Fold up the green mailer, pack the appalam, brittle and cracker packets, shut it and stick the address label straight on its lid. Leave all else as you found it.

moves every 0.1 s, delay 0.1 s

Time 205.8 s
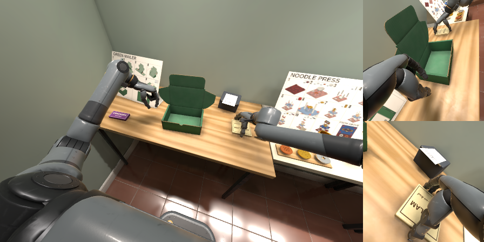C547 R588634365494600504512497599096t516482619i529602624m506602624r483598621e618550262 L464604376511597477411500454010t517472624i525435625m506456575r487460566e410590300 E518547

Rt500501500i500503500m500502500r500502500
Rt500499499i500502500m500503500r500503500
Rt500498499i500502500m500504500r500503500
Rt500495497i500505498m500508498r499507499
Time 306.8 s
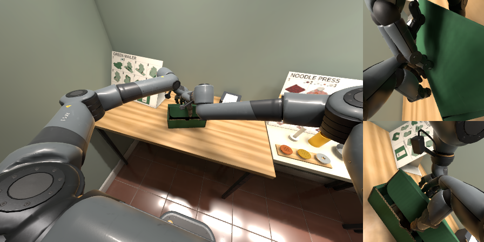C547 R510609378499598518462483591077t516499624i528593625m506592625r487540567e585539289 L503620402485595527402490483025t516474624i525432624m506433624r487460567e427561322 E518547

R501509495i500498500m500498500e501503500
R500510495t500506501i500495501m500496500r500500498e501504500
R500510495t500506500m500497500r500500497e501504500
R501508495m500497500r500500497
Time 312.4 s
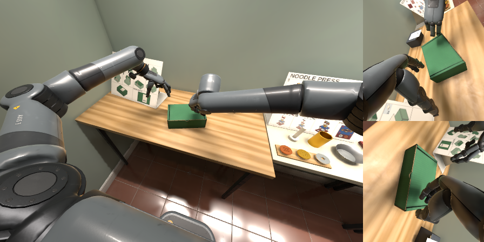C547 R531606369551582525423530557023t517527623i525566624m506566624r487540566e588531286 L471599393495600500402495479096t517512622i529394623m506393625r487460567e407551312 E518547

R514500506499487486500t499498500i500502500m500502500r500500501e493496502
R514501506499488486500m500502500e493495502 L499499500
R514502505499488486500
R515502505499488486500
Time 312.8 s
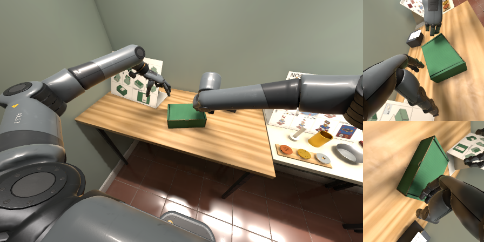C547 R538605372562571534422548541025t517526623i525568624m506568624r487540567e585528287 L471598393495600499402495479096t517512622i529394623m506393625r487460567e407550313 E518547

R515504505499488486500
R515505504499488486500
R515504504499487486500
R516505504499487485500
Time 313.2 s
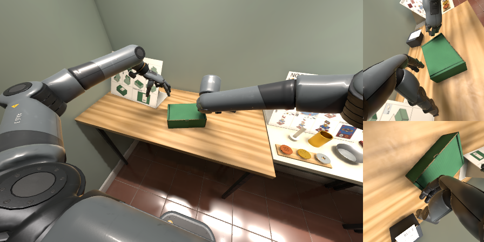C547 R544607374568558545428564526026t517526623i525568624m506568624r487540567e583527287 L471598393495600499402495479096t517512622i529394623m506393625r487460567e407550312 E518547

R516506503500488486500
R515506503500488486500
R516506503499487486500e496497501
R516506503499488486500
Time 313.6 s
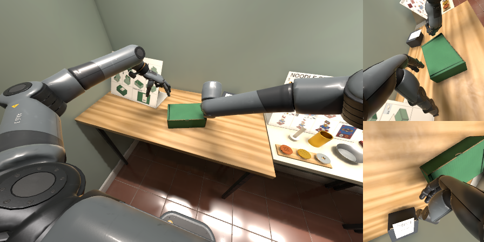C547 R551609377569543558440579513026t517526623i525568624m506568624r487540567e583527288 L471598393495600499402495479096t517512622i529394623m506393625r487460567e407550312 E518547

R515506503499488486500
R516507503499487486500
R516507503499487486500
R517506503499488486500
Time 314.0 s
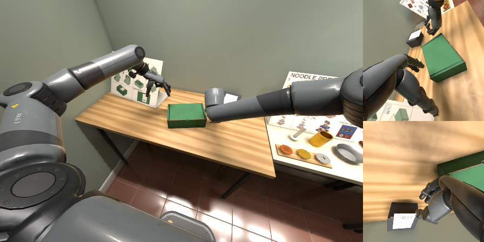C547 R559611379564528572459591500026t517526623i525568624m506568624r487540567e582527288 L471598393495600499402495479096t517512622i529394623m506393625r487460567e407550312 E518547

R516506503499488486500
R517506504499488486500
R517507504499488486500
R516508506500488486500e508512500
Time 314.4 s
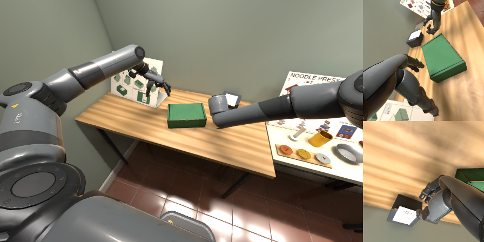C547 R565613381556518581478597493026t517526623i525568624m506568624r487540567e583527288 L471598393495600499402495479096t517512622i529394623m506393625r487460567e408550312 E518547

R513512513500489488500e505519503
R511516518499492491500e500523505
R505511513e501516502
R501504504500499499500e500506501
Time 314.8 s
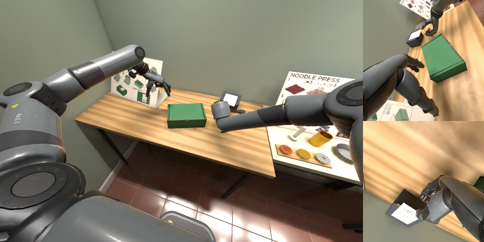C547 R570618387546511588495599490026t517526623i525568624m506568624r487540567e584534289 L471598393495600499402495479096t517512622i529394623m506393625r487460567e407549312 E518547

Re501499499
hold
hold
hold
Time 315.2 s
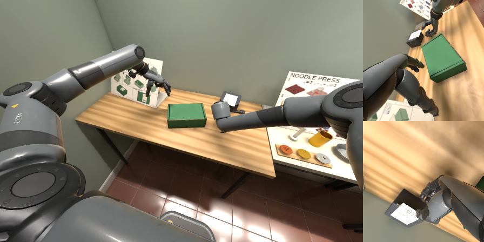C546 R570618387546511588495599490026t517526623i525568624m506568624r487540567e584536289 L471598393495600500402495479096t517512622i529394623m506393625r487460567e407550313 E518547

hold
L500501500
hold
hold
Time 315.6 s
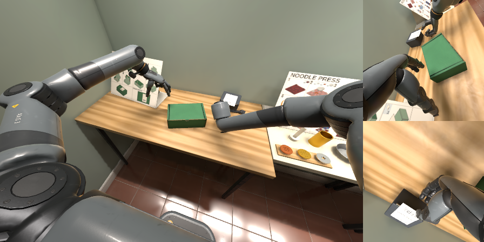C547 R570618387546511588495599490026t517526623i525568624m506568624r487540567e584536289 L471598393495600499402495479096t517512622i529394623m506393625r487460567e408550313 E518547

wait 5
Lt514494502i501494498m500498500r500500501
Lt545465498i502482491m500489497r500502513
Lt559434482i503475485m500470489r499478544
Lt539414462i503472477m500466485r495428547
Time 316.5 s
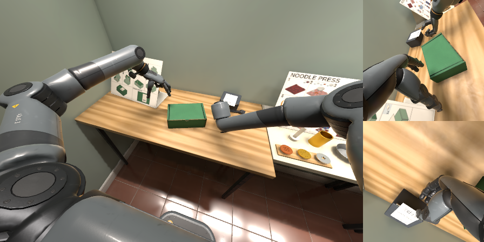C547 R570619387546511588495599490026t517526623i525568624m506568624r487540567e584536289 L471598393495600499402495479093t551492623i530381617m506385623r487462577e408550312 E518547

Lt500420455i502481482m500474486r491399512
Lt480449470i501491490m500485488r493422484
Lt483479489m500491491
Lt491496501i500500499m500502501r499493493
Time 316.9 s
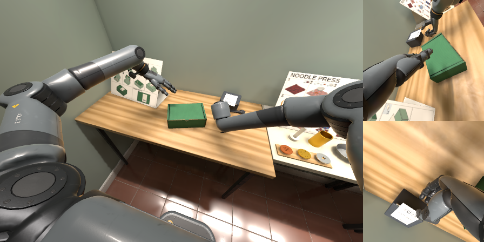C547 R570619387546511588495599490026t517526623i525568624m506568624r487540567e584536289 L471598393495600499402495479030t567402576i533361601m506351605r479361602e408550312 E518547

Lt493506509i499509508m500545522r502521514
Lt488513515i498516512m500595507r507574517
Lt480518515i498521514m500598459r509599479
Lt480514510i498514508m500558440r505573445
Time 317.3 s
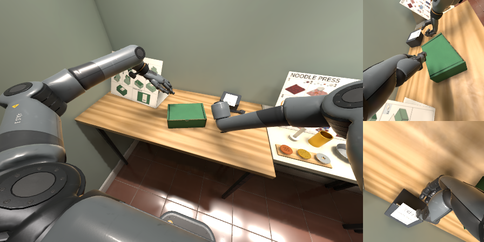C547 R570619387546511588495599490026t517526623i525568624m506568624r487540567e584536289 L471598393495600499402495479002t557406585i531373612m506402625r482390618e408550313 E518547

Lt486507502
Lt493505501i500500499
Lt497504501i500501500m500500496r500500494
R501500501t500501500i500499500m500499500 Lt498502500i500498499r500499496
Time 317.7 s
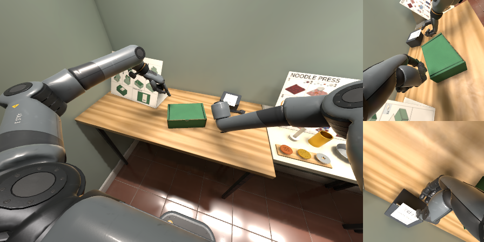C547 R570619387546511588495599490026t517526623i525568624m506568624r487540567e584536289 L471598393495600499402495479000t537421594i529391622m506460566r487463563e408550312 E518547

R505499508t500502500 Lt499501500
R509499515t501506499i500498499m500498499r500500498 Li500496498r500500498
R511499518t500499500i500501500m500501500r500501500
R510499517t500503500i500499500m500499500r500500499
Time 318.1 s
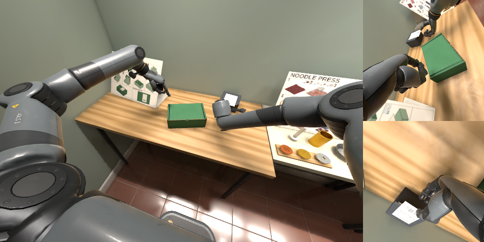C547 R572618390546511588495599490022t517528623i525567624m506567624r487540566e583537290 L471598393495600499402495479000t535423594i529393623m506460565r487462560e408550313 E518547

R508500515t501507499i500496500m500496500r500500497
R507500513t501511498i500494499m500495499r500500497
R504500508t500498501i500501501m500501501r500500502
R501500502t499493502i500503501m500502501
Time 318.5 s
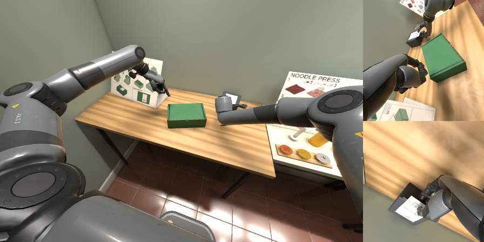C547 R577618398546511588495599491011t518536622i525563624m506563623r487540563e581541291 L471598393495600499402495479000t535423594i529394623m506460565r487463559e408550312 E518547

hold
Rt500501500i500498500m500498500
Rt500506500i500495500m500495500
Ri499495500
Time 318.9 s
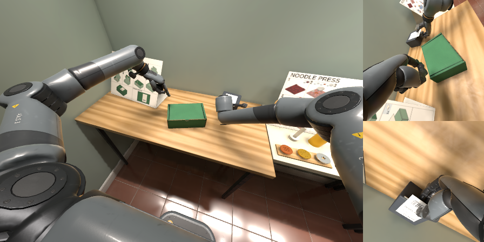C547 R576618398546511588495599491018t517530624i525565625m506564624r487540567e581541291 L471598393495600499402495479000t535423594i529394623m506460565r487463559e408550313 E518547

Rt500505500i499495500m500495500
Rt500505500i499494500m500495500
Rt500505500i499494500m500495500
Rt500505500i499494500m500495500
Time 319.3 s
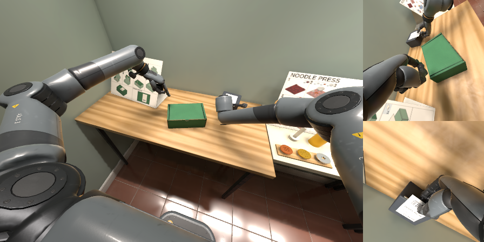C547 R576618398546511588495599491004t517537624i524558625m506558625r487540567e581541291 L471598393495600499402495479000t535423594i529394623m506460565r487463559e408550312 E518547

Rt500505500i499494500m500495500
Rt500502499i500498499m500500499
Rt501506497i500497498m500499498r500500499
Rt501511495i500496497m500497497r500500497
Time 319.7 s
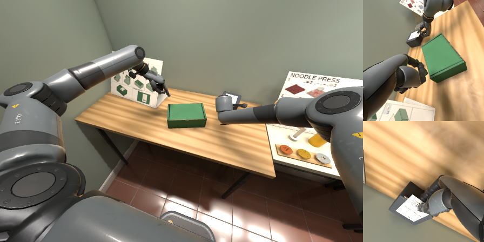C547 R576618398546511588495599491000t517539624i524553626m506554625r487540567e581541291 L471598393495600499402495479000t535423594i529394623m506460565r487463559e408550313 E518547

Rt501513495i500494497m500495498
Rr500500497
Rt502511496r500500497
Rr500500497
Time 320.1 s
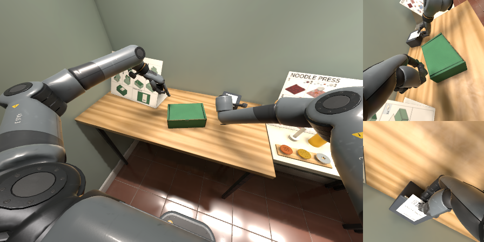C547 R577618398546511588495599491000t516541623i524553624m506554623r487540564e581541291 L471598393495600499402495479000t535423594i529394623m506460565r487463559e408550312 E518547

Rr500500497
hold
Rr500501497
hold
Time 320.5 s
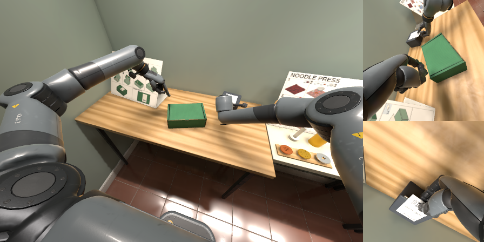C547 R577618398546511588495599491000t517541623i524553624m506553623r487541559e581541291 L471598393495600499402495479000t535423594i529394623m506460565r487463559e408550312 E518547

R500495499499501501500
R500490499498501501500r500501499
R500484499497500501500
R500481499497500501500
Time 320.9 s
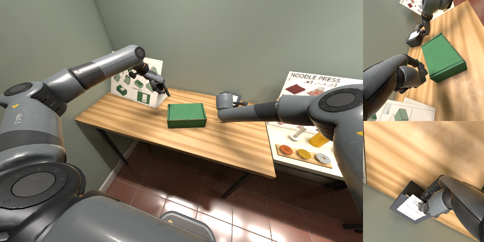C547 R577616398546513588494599488000t517541623i524553624m506553624r487542557e581539290 L471598393495600499402495479000t535423594i529394623m506460565r487463559e407550312 E518547

R500478500498500501500
R500479501498500501500e499484497
R500487501498500501500 L501500500
R500495500
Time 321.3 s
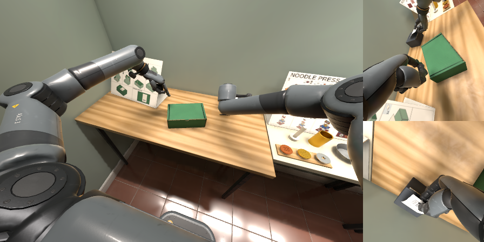C547 R576607398546517587492599485000t517541623i524553624m506553624r487542557e582533290 L471598393495600499402495479000t535423594i529394623m506460565r487463559e407550313 E518547

hold
hold
hold
hold
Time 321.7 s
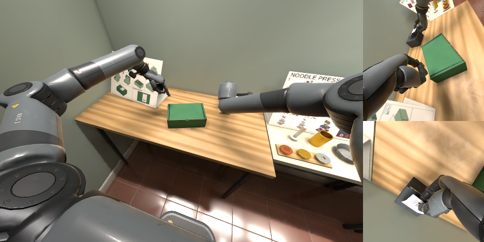C547 R576607398546518587492598484000t517541623i524553624m506553624r487542557e582532289 L471598393495600499402495479000t535423594i529394623m506460565r487463559e408550313 E518547

R498493499
R494488497500499500500
R479489490500494500500
R464495483499490500500
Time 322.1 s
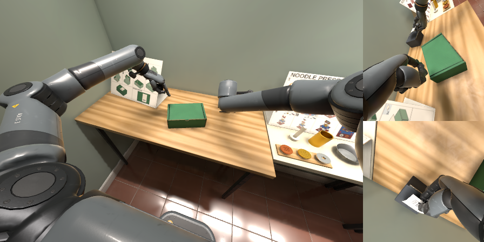C547 R572603396543518589492598484000t517541623i524553624m506553624r487542557e582528288 L471598393495600499402495479000t535423594i529394623m506460565r487463559e408550312 E518547

R456498480498489500500
R455500480498489501500
R455500480499489501500e494489499
R456500480499489500500
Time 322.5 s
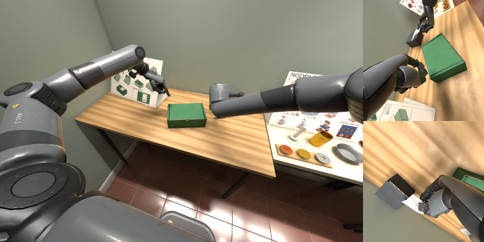C547 R552603387527520594495598481000t517541623i524553624m506553624r487542557e581524287 L471598393495600499402495479000t535423594i529394623m506460565r487463559e408550312 E518547

R455499480498488500500
R455500480498488501500
R456499481499488501500
R456500481499489500500
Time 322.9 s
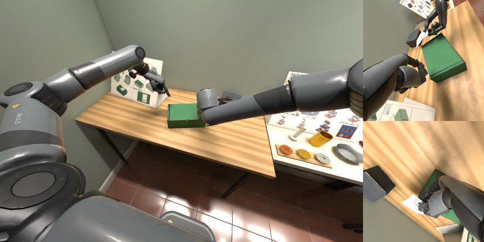C547 R534603380512522597497598478000t517541623i524553624m506553624r487542557e579521287 L471598393495600499402495479000t535423594i529394623m506460565r487463559e408550313 E518547

R457502481498489500500i500495498m500495497r500501499
R461505482496490500500
R475512489492493500500
R490519497487497500500
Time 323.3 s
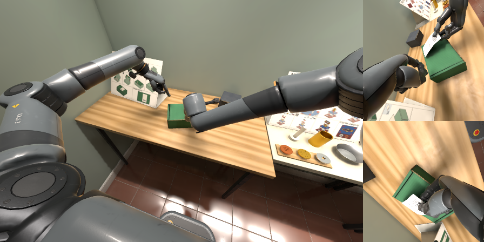C547 R516606372497529596502596471000t517541623i524553624m506553623r486543556e573521289 L471598393495600499402495479000t535423594i529394623m506460565r487463559e408550313 E518547

R498516501484500500500
R500509501482500499500
R500504501482500499500
R500503500484500500500
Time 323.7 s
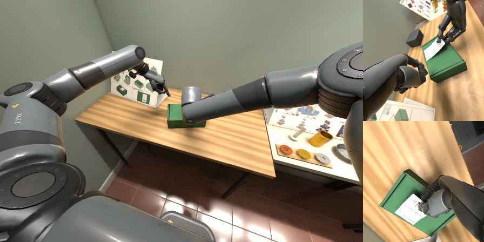C547 R515612372497549587502587451000t517541623i524554624m506553623r486543556e568522290 L471598393495600499402495479000t535423594i529394623m506460565r487463559e408550312 E518547

R500501500490500500500e495506503
hold
hold
hold
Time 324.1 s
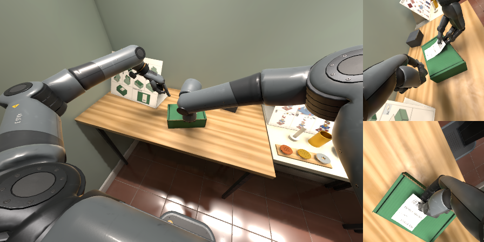C547 R515613372496559581502581441000t517541623i524554624m506553623r486543556e567525291 L471598393495600499402495479000t535423594i529394623m506460565r487463559e408550312 E518547

hold
hold
R501500501500498499500 L517508501499503500500
R502500502500497498500 L534516502499506500500
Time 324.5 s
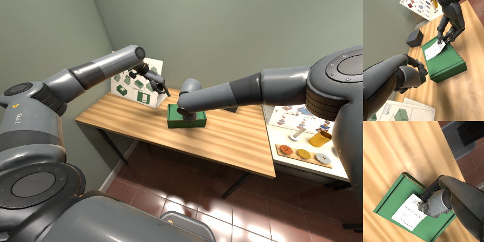C547 R515613372496559581503581441000t517541623i524554624m506553623r486543556e567525291 L472598393495600499402495479000t535423594i529394623m506460565r487463559e408550313 E518547

R502500502500498498500 L542520502500508501500
L542520502501508501500
L540519501501508500500
L535517501500507499500
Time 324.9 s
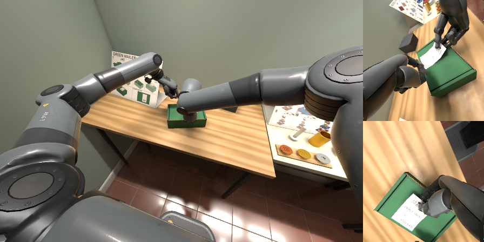C547 R515613373496559581506581441000t517541623i524554624m506553623r486543556e566525291 L489607394494600499401494491000t535423594i529394623m506460565r487463559e418555319 E518547

L521516501500504500500
L507516500
L500516500e500503499
L499515500
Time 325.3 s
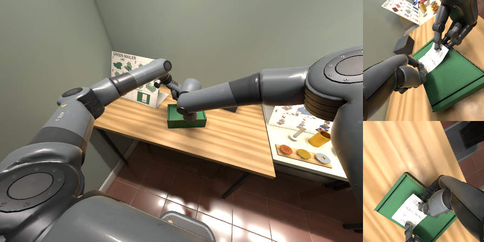C547 R515613373496559581506581441000t517541623i524554624m506553623r486543556e566525291 L497614394494600499400494496000t535423594i529394623m506460565r487463559e426560323 E518547

L500508500i500497498
R500501500 L499507499i500497498
Li500496497
Li500496497
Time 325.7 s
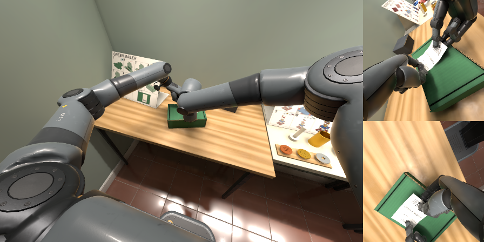C546 R516613373496559581506581441000t517541623i524554624m506553623r486543556e566525292 L497616394496600500400496496000t535423594i529393623m506460565r487463559e426560323 E518547

Li500496496
hold
Li500497496
Rt501508498i500496499m500497499 L500503500i500498497
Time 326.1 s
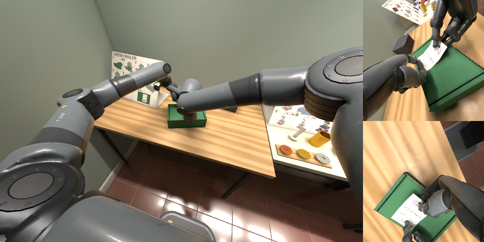C546 R516613373496559581506581441000t517541623i524554624m506553623r486543556e566525292 L497616394496600500400496496000t535423594i530390620m506460565r487463559e426560323 E518547

Rt500503499i500499499m500499499 L501496498
Rt500499500i500501500m500501500 L501488494
Rt500499500i500501500 L501486485i500499501
Rt500498500i500502500m500502500 L501491476
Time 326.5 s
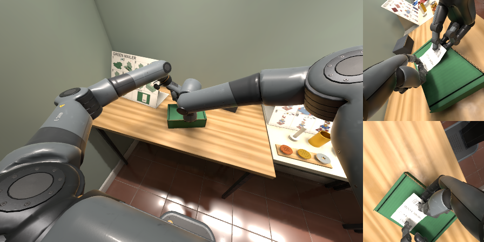C547 R515613373496559581506581441000t517540623i524555624m506554623r486543556e566525291 L497613391495600500400495496000t535423594i530387618m506460565r487463559e423559321 E518547

Rt500497500i500503500m500502500 L500501481500500500500i500501502
Rt500494500i501506500m500505500r500499502 L500509492i500503502
Rt500494500i501507500m500505501r500499505 L500514498
Ri501506500m500504501r500499505 L501513500
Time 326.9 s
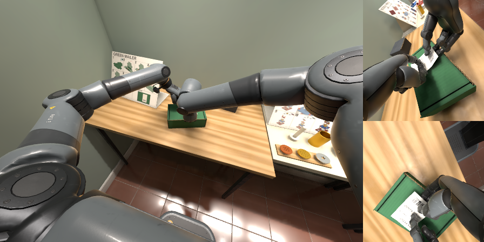C546 R515612373496559581506581441006t517535623i525559624m506558623r486543557e566525292 L497615386495600500400495496000t535423594i530389620m506460565r487463559e419559320 E518547

Rt500497500i500505500m500504501r500499505 L500508500i500501501
Ri500501501m500504501r500499505
Ri500499500r500499504
Ri500498500m500503500r500499503 Li500503501
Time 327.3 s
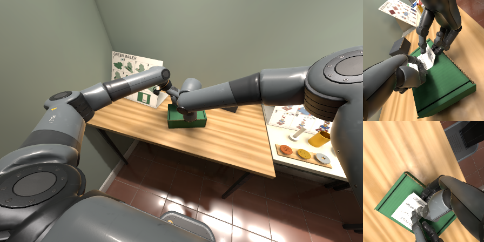C546 R516612373496559581506581441014t517532623i525564625m506561625r487541565e566525292 L497617386496600500400496496000t535423594i530388620m506460565r487463559e419560319 E518547

hold
R500502498m500504500 L500504500i500503501
R501500493 Li500504502
R501498487
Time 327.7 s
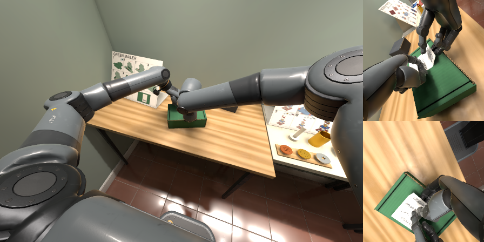C546 R516612373496559581506581441014t517532623i525563624m506561625r487540566e566525292 L497617386496600500400496496000t535423594i530389620m506460565r487463559e419561319 E518547

R501497483500499500500
R501497483i500498500
R501497490 Li499506502
R500499496i500498500 Li499507502
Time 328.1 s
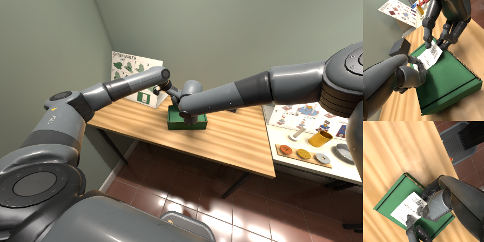C546 R516611367495559581506581442015t517532623i525563625m506564624r487540566e569521290 L497617386496600500400496496000t535423594i530387620m506460565r487463559e419561319 E518547

Rm500498500 Li499506502
Li499507503
Li499507503
L498505501i499508503
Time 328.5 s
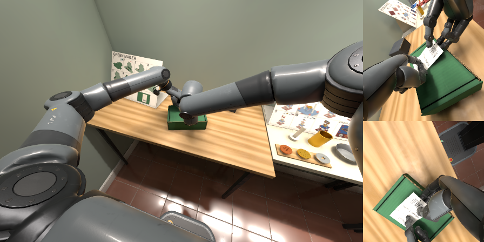C546 R516611367495559581506581442014t517532623i525562625m506563625r487540566e569521290 L498617386496600500400496496000t535423594i530388620m506460565r487463559e419561319 E518547

Ri500500499 L498506501i499507502
R500500495
R500501489e501492496 Li499509503
R500500485
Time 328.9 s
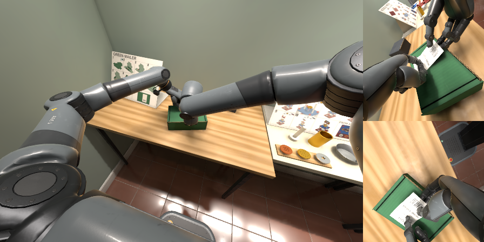C547 R516611365495559581506581442014t517532623i525562624m506562624r487540566e570519289 L498617386497600500400497497000t535423594i530388620m506460565r487463559e419561319 E518547

R501500484
R501500484 Li499510503
R501500486 Li499510503
R501500490 Li499510503
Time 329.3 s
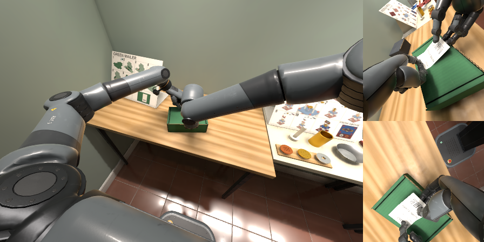C546 R516611360495558581506581442014t517532623i525562624m506562624r487540566e571517288 L498616386498600500400498497000t535423594i530389620m506460565r487463559e419561319 E518547

Li499510503
hold
Li499510504
hold
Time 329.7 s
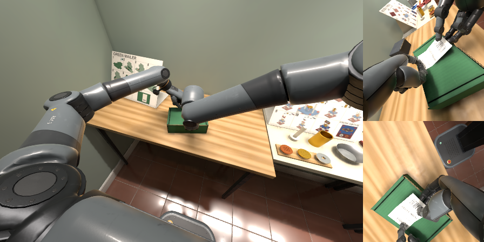C546 R516611359495559581506581442014t517532623i525562624m506562624r487540566e571516287 L498616386498600500400498497000t535423594i530390620m506460565r487463559e419561319 E518547

R500500501
R500500506i500501501 L498506501
L499499501498502503500
L500492500497504503500i499508502e507491505
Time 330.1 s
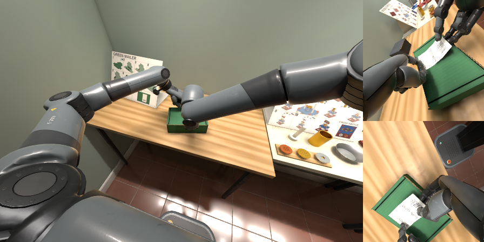C546 R516611360495559581506581441014t517532623i525563625m506562624r487540566e571517288 L497616386497600499400497498000t535423594i529393622m506460565r487463559e419560320 E518547

L501489496496503502500i499508502e505490504
L502488491495502502500i500498499e503494502
L502489481490501501500i501492498
L503491475487500500500i501491497
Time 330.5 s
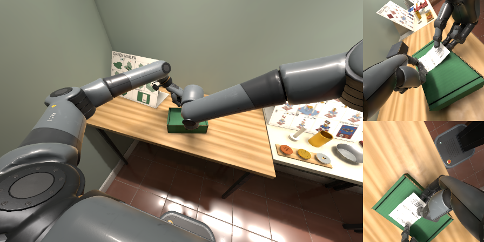C547 R516611359495559581506581441014t517532623i525563625m506562624r487540566e571517288 L498612383495600492400495502000t535423594i529397623m506460565r487463559e421558320 E518547

R500500501 L501498476488499500500
L500505481491499501500
L500509488495500500500
L500510495498500500500
